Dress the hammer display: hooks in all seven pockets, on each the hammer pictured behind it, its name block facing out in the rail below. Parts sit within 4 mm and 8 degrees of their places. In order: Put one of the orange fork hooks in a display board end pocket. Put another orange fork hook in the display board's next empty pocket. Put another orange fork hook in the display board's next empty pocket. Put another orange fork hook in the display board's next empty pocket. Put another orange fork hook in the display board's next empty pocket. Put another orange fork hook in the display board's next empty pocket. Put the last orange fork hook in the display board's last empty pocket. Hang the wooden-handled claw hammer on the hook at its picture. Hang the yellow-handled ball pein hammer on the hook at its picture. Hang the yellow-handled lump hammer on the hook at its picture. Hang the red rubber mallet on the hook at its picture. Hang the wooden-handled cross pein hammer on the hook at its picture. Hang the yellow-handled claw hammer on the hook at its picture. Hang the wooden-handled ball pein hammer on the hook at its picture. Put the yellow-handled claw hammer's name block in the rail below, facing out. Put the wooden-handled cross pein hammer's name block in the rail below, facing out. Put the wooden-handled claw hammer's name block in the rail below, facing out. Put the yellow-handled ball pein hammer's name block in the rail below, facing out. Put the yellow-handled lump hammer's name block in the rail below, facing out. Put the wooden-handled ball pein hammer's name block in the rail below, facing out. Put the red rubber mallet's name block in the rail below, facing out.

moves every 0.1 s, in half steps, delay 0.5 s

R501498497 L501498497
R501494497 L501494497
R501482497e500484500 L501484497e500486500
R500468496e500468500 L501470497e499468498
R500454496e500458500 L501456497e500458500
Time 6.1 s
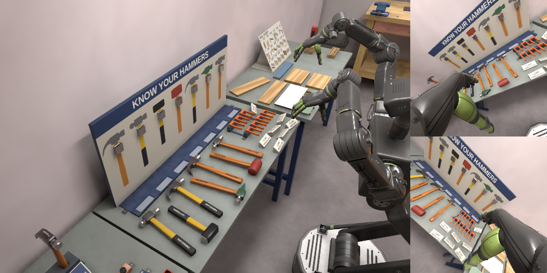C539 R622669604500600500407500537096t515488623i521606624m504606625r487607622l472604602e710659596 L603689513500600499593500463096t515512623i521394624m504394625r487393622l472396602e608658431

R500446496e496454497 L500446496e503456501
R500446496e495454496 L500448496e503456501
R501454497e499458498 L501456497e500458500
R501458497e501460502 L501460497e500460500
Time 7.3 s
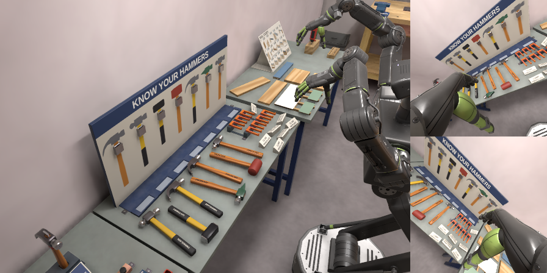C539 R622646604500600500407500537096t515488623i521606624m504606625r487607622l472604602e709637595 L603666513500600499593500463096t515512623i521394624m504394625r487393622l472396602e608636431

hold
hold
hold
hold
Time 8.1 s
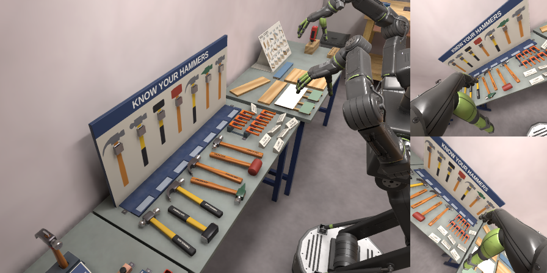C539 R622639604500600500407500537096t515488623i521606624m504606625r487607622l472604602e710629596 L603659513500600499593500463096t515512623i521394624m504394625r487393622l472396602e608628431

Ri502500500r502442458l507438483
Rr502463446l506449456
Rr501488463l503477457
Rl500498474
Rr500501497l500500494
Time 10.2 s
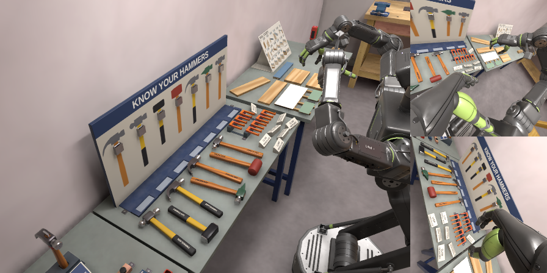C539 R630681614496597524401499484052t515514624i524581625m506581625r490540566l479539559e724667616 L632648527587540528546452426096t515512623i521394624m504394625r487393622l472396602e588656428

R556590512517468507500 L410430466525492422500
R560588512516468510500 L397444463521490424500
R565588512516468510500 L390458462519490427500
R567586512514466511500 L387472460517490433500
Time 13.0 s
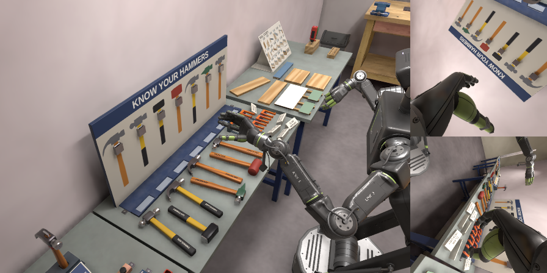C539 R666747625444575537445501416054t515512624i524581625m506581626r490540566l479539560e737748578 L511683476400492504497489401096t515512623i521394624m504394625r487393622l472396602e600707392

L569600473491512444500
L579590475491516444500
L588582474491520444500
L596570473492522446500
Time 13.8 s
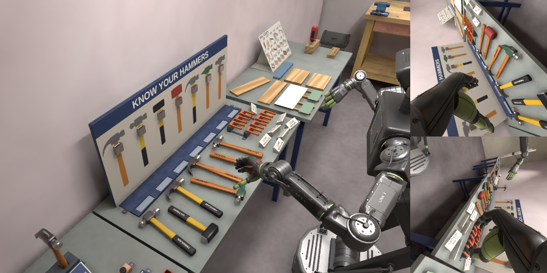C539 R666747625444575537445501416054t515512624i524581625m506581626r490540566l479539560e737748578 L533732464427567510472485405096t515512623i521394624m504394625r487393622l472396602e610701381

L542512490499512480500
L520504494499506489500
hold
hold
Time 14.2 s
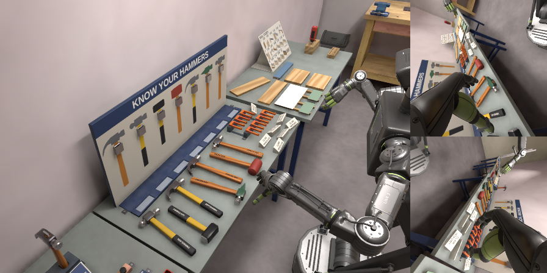C539 R666747625444575537445501416054t515512624i524581625m506581626r490540566l479539560e737748578 L555745458458589517453494412096t515512623i521394624m504394625r487393622l472396602e614699378

hold
B501500500
B506500498
B514500495
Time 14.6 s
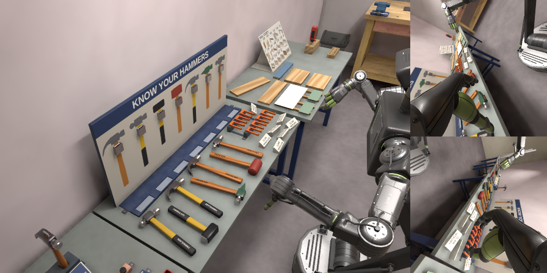C539 R666747625444575537445501416054t515512624i524581625m506581626r490540566l479539560e737748578 L563747456471594519446500416096t515512623i521394624m504394625r487393622l472396602e614699377

B524500492
B534499490
B543499487
L496502505 B549499485
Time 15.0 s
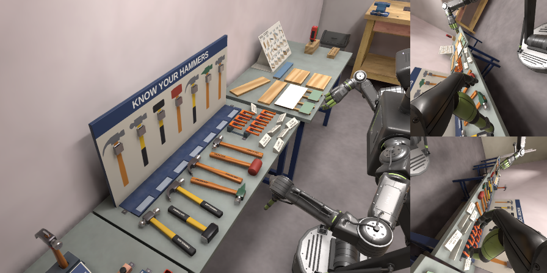C539 R666747625444575537445501416054t515512624i524581625m506581626r490540566l479539560e736748578 L563747456471594518446500416096t515512623i521394624m504394625r487393622l472396602e613699378

B555499483
B559498482
B562498481
B562499481
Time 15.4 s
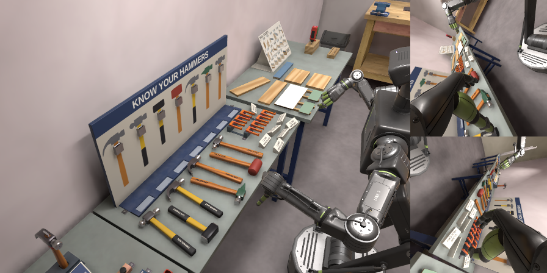C539 R659747630445574538443501418054t515512624i524581625m506581626r490540566l479539560e726748582 L552747464471594519444500417096t515512623i521394624m504394625r487393622l472396602e597700386

B561499481
B560498481
B556498483
B552499484
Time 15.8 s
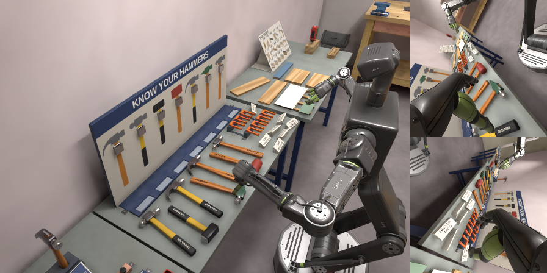C539 R644747641447574541439501421054t515512624i524581625m506581626r490540566l479539560e708748590 L528747481473594521440500420096t515512623i521394624m504394625r487393622l472396602e569699401

B544500486
B537500489
B529499492
B519499494
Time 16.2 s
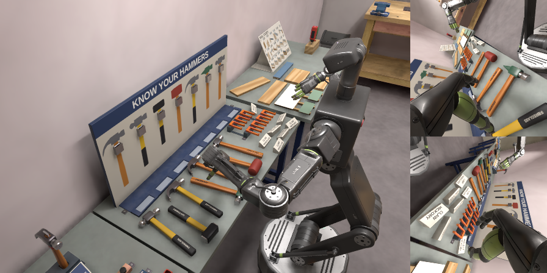C539 R628747655450575544435501424054t515512624i524581625m506581626r490540566l479539560e690748599 L503748501474594522435500424096t515512623i521394624m504394625r487393622l472396602e540699418

B509500497
hold
hold
hold
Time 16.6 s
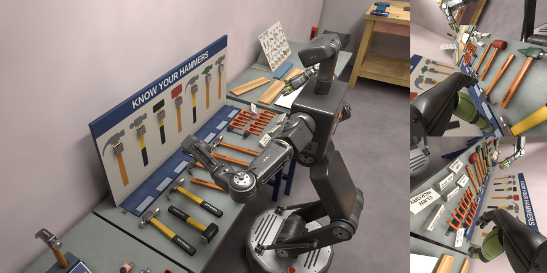C539 R618747664452575546432501427054t515512624i524581625m506581626r490540566l479539560e679748606 L487748516475594523433500426096t515512623i521394624m504394625r487393622l472396602e523699430

hold
hold
hold
hold
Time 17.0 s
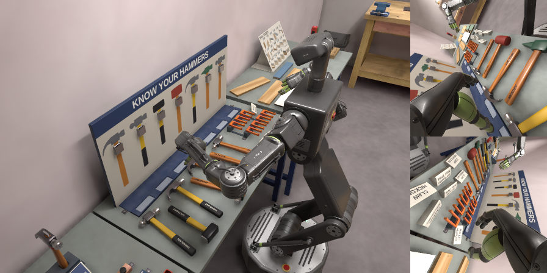C539 R616747666452575546431501427054t515512624i524581625m506581626r490540566l479539560e677748607 L484747519475594523432500427096t515512623i521394624m504394625r487393622l472396602e520699431

hold
R487512496500496500500
R469528493501494502500
R452544494501490502500
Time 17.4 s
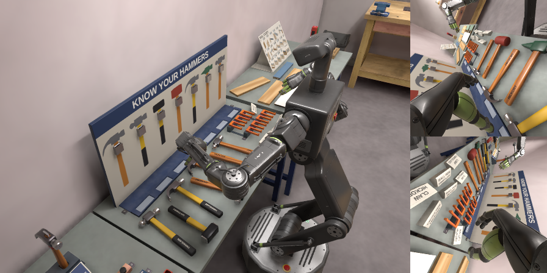C539 R616747666452575546431501427054t515512624i524581625m506581626r490540566l479539560e677748607 L484747519475594523432500427096t515512623i521394624m504394625r487393622l472396602e520699432

R437554492501486502500
R428562492500484500500
R428566492500484500500
R441570495499486498500
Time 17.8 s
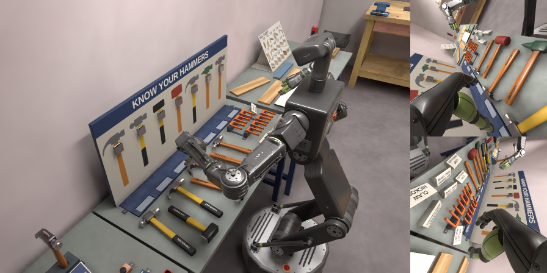C539 R614749666451575545433501426054t515512624i524581625m506581626r490540566l479539560e676749606 L484747519475594523432500427096t515512623i521394624m504394625r487393622l472396602e520699432

R458570497499488498500
R479560499
R495548498
R502530499
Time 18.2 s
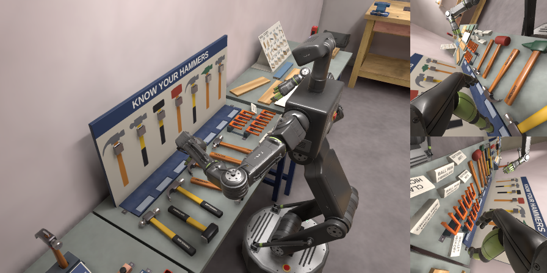C539 R600761664447574540441501420054t515512624i524581625m506581626r490540566l479539560e670752607 L484747519475594523432500427096t515512623i521394624m504394625r487393622l472396602e520699432

R502516499
R503508501
hold
R500500500
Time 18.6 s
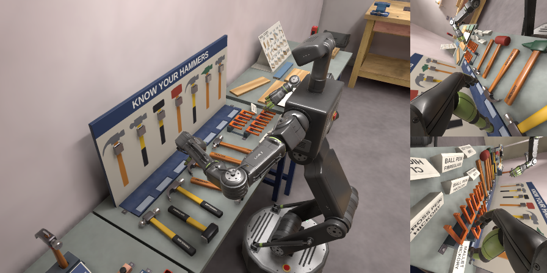C539 R592776663444575536446500416054t515512624i524581625m506581626r490540566l479539560e666755607 L484747519475594523432500427096t515512623i521394624m504394625r487393622l472396602e520699432

hold
hold
hold
hold
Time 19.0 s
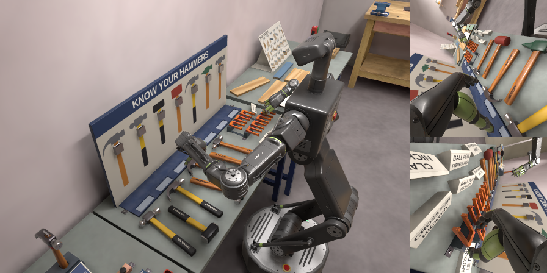C539 R592780663444575536446500416054t515512624i524581625m506581626r490540566l479539560e666755606 L484747519475594523432500427096t515512623i521394624m504394625r487393622l472396602e520699432

R503498501
R503496501
hold
R502498499
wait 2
R505510497500498500500
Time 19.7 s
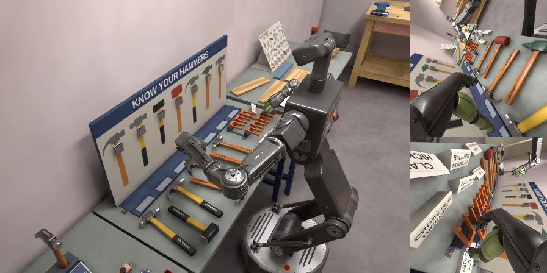C539 R592779663444575536446500416054t515512624i524581625m506581626r490540566l479539560e666755606 L484747519475594523432500427096t515512623i521394624m504394625r487393622l472396602e520699432

R510520497500496500500
R508526498
R504524498
R502514499
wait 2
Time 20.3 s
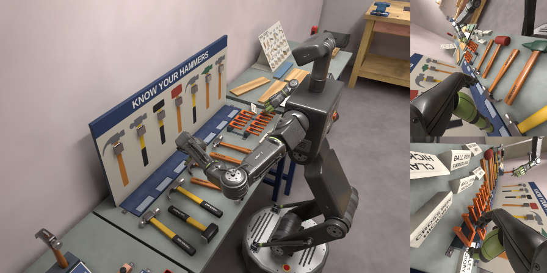C539 R592781663444575535447501415054t515512624i524581625m506581626r490540566l479539560e667755606 L484747519475594523432500427096t515512623i521394624m504394625r487393622l472396602e520699432

hold
Rt500506500i500495500m500494499
hold
Ri500495500m500494500
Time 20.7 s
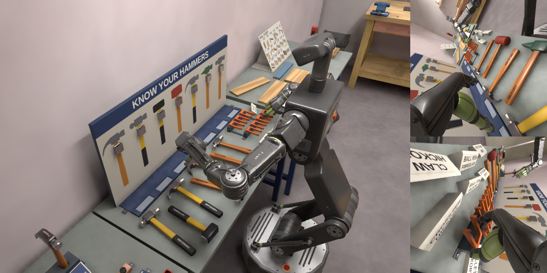C539 R593785663444575535447501415054t515512624i524581625m506581626r490540566l479539560e666755605 L484747519475594523432500427096t515512623i521394624m504394625r487393622l472396602e520699432

Rt500504500i500495500m500495500
Rt500499500i500495500m500501500
Rt500505500i500498500m500497499r500500499l500500499
Rt501517498i499494499m500492498r500500497l500500497
Rt502527493i499489497m499487496
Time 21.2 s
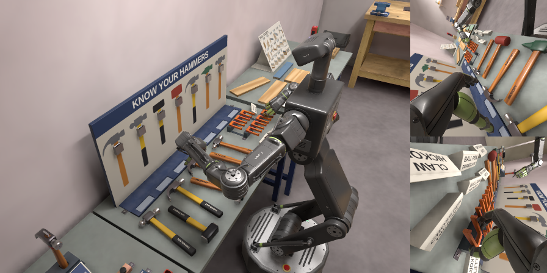C539 R593785663444575535448501415045t515517624i524577625m506576625r490540566l479539560e666755605 L484747519475594523432500427096t515512623i521394624m504394625r487393622l472396602e520699432

Rt503528493i498487497m499487496r500500497l501500497
Rt503529492i498484497m499484496r500500497l501501498
Rr500500497l501501498
Rt502528492i499484497r500500497l500500498
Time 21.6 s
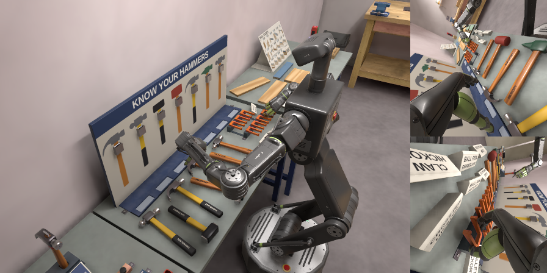C539 R593785663444575535448501415042t515518624i524575626m506575625r490540565l479539559e666755605 L484747519475594523432500427096t515512623i521394624m504394625r487393622l472396602e520699432

Rm500485495r500500497l500500498
R500488500e494502501
R500468500r500501497l500501498
R500448500
R500436500
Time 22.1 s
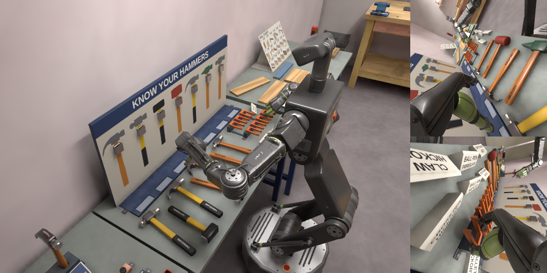C539 R593785663444575535448501415040t515519624i523575626m506574626r490540561l479540555e666755605 L484747519475594523432500427096t515512623i521394624m504394625r487393622l472396602e520699432

R491426505r499501499l500501499
R476416510
R460412514
R448410518r500502499
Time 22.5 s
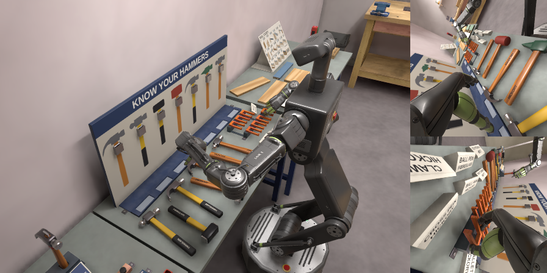C539 R593779663444575535447501415040t515519624i524575626m506574625r491541557l479541552e666755606 L484747519475594523432500427096t515512623i521394624m504394625r487393622l472396602e520699432

R441410521
R437410522498500501500e448468574
R437412522e444464570
R438412519500500500500e443458568
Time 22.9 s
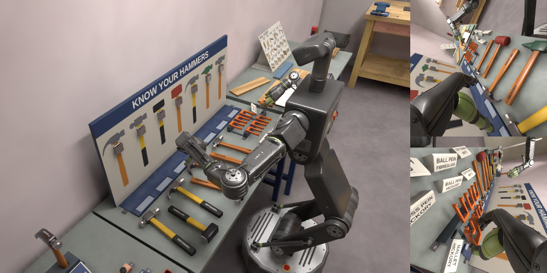C539 R588762665444575535447501415040t515519624i524574626m506574625r490542556l478542551e665751615 L484747519475594523432500427096t515512623i521394624m504394625r487393622l472396602e520699432

R438412519500500500500
R435414518
R435412518
R434412516
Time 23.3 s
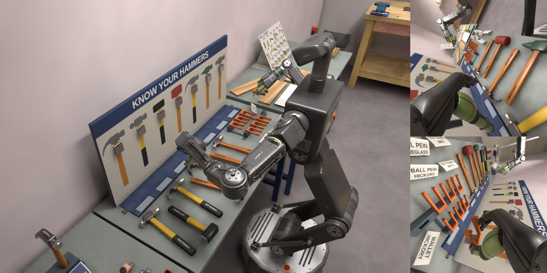C539 R575743669444576535447500415040t515519624i524574626m506574625r490543556l478542551e654744630 L484747519475594523432500427096t515512623i521394624m504394625r487393622l472396602e520699432

R432412517500500500500
R432414517
R429416519
R426422518
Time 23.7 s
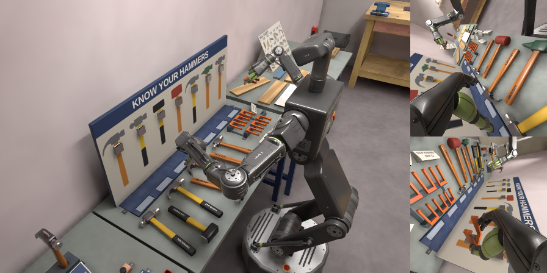C539 R560725673445576534447500415040t515519624i524574626m506574625r490543556l478542551e641733644 L484747519475594523432500427096t515512623i521394624m504394625r487393622l472396602e520700432

R426440523
R432466529501500502500
R441488530
R455502526
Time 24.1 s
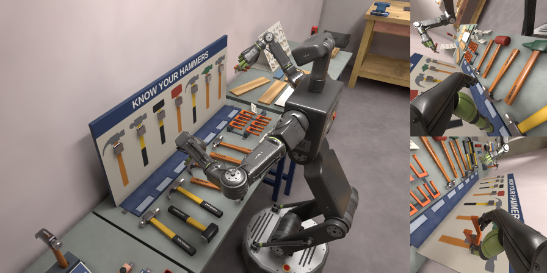C539 R545707678446577534447500415040t515519624i524574626m506574625r490543556l478542551e624718651 L484747519475594523432500427096t515512623i521394624m504394625r487393622l472396602e520699432

R473506517
R490502507
hold
hold
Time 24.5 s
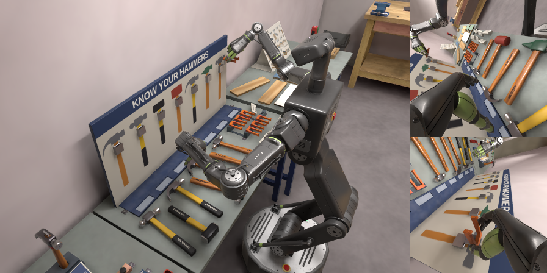C539 R530699683446577534447500415040t515519624i524574626m506574625r490543556l478542551e609706652 L484747519475594523432500427096t515512623i521394624m504394625r487393622l472396602e520699432

hold
hold
R504508498501500502500
R505520497
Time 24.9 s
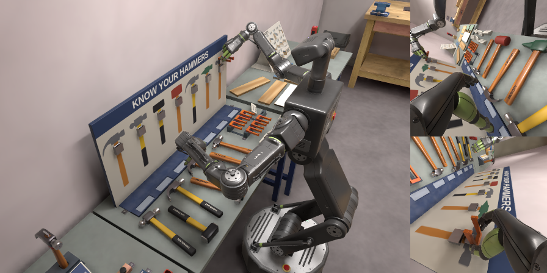C539 R526700686445577534447500415040t515519624i524574626m506574625r490543556l478542551e606704651 L484747519475594523432500427096t515512623i521394624m504394625r487393622l472396602e520699431

R506526499501500502500
R504524500
R504524500
R502530499
R502526499
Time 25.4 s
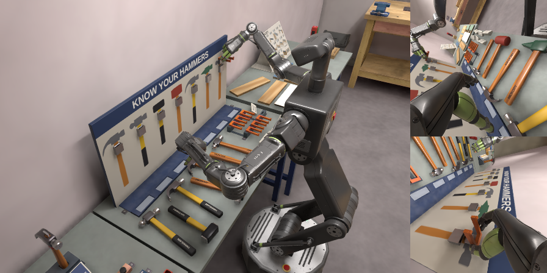C539 R526702686445576534447500415040t515519624i524574626m506574625r490543556l478542551e607706651 L484747519475594523432500427096t515512623i521394624m504394625r487393622l472396602e520699431

R502522499
R504512498
hold
hold
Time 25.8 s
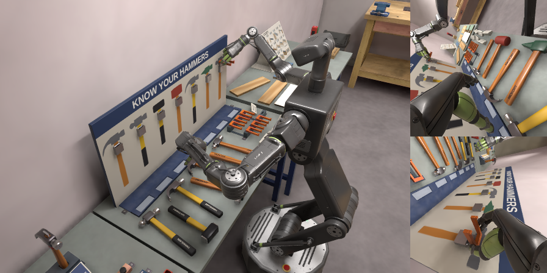C539 R527707686445576535447500415040t515519624i524574626m506574625r490543556l478542551e609710650 L484747519475594523432500427096t515512623i521394624m504394625r487393622l472396602e520699432

hold
Rt500515497i499492499m500493498
R502496499t501500500i500499500m500499500
Rt500498500i500502500m500502500
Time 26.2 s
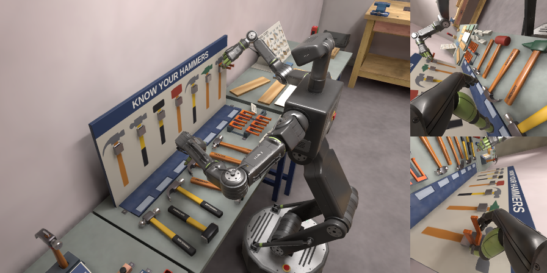C539 R526712686445576535447500415040t515519624i524574626m506574625r490543556l478542551e610712650 L484747519475594523432500427096t515512623i521394624m504394625r487393622l472396602e520699431

R504494498t500496500i500504500m500504500
R513482491t500494500i500508500m500508500r500499502l500499501
R526468484t500495500i500505500m500505500r500496503l500500503
R531466482t500498500r500499505l500499504
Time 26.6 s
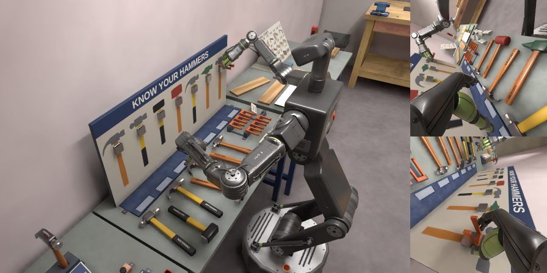C539 R526712686445576535447500415042t515518624i524575626m506575625r490543556l478542551e610712650 L484747519475594523432500427096t515512623i521394624m504394625r487393622l472396602e520699431

R527470483r500499503
R515482490t500501500r500501505l501497504
R505494497l501498503
Rr500501503l501499503
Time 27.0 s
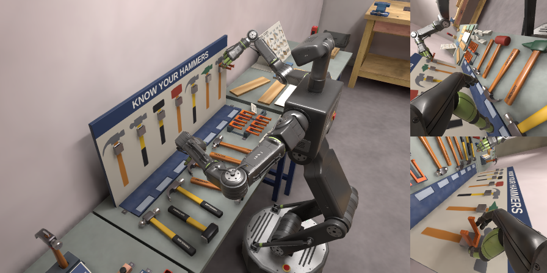C539 R529708684445576535447500415055t515512624i524581626m506581625r490542558l478541552e612712651 L484747519475594523432500427096t515512623i521394624m504394625r487393622l472396602e520699431

Rr500500502
R505498497l500500501
R520498487499500498500r500499501l500500501
R537502476r500499501
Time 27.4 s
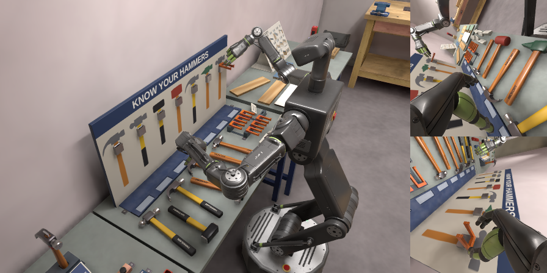C539 R532704682445576535447500415054t515512624i524582626m506581625r490541563l479539557e613712651 L484747519475594523432500427096t515512623i521394624m504394625r487393622l472396602e520699432

R554512465498500496500
R565524460e550544492
R561550461496500497500
R552578466496500497500
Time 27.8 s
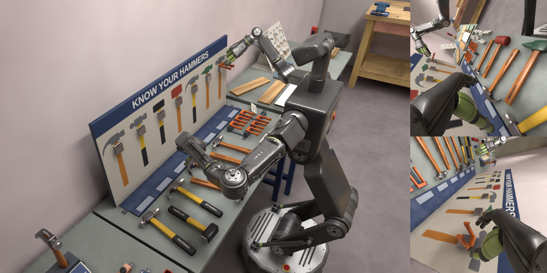C539 R534705681445576534447500415054t515512624i524582626m506581625r490541565l479539559e615713651 L484747519475594523432500427096t515512623i521394624m504394625r487393622l472396602e520699431

R543596471498500496500
R536600474
R529604478
R527606482
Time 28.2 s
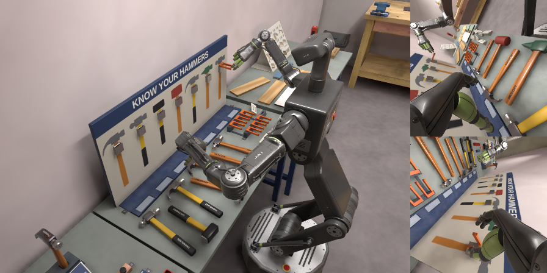C539 R546711673447577534447500415054t515512624i524582626m506581625r490540566l479539560e626722650 L484747519475594523432500427096t515512623i521394624m504394625r487393622l472396602e520699431

R526606484501500502500e542554447
R521606484
R519608485502500504500
R517608489503500505500
